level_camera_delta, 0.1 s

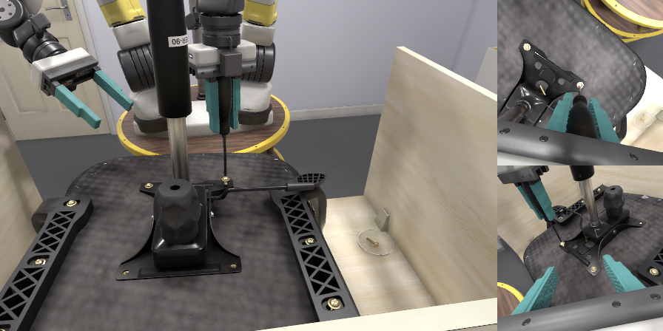R -275 277 606, 73 57 -38, -46 0 -89, 74. L -53 290 574, -3 100 -7, 87 6 48, 27. Camera 645, -1 56 83, 100 2 0

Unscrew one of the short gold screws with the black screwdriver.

R500500500 L500501500499523499473
